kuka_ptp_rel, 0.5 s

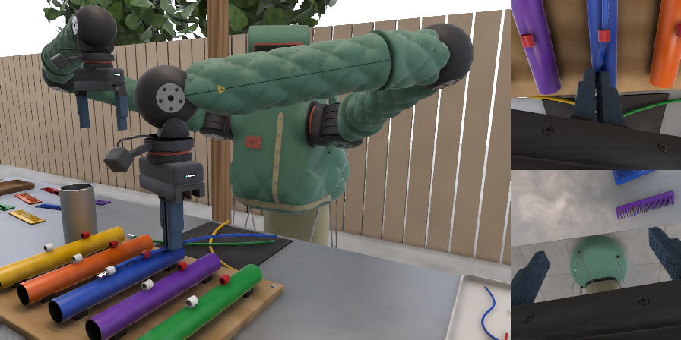R joints 113 42 -92 107 111 -98 67, 697 -137 1054, 0 0 -100, 0 -100 0, 110. L joints 114 36 -116 85 110 -80 22, 889 218 909, 1 0 -100, -36 -93 0, 4. Torso joints 464. Camera 1313 587 1127, -86 -46 -20, -47 88 0

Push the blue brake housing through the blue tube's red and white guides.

L: PTP_REL {A1 -0.51, A2 -1.06, A3 0.20, A4 -1.80, A5 -0.08, A6 0.28, A7 2.43}
L: GRIP(0.0)
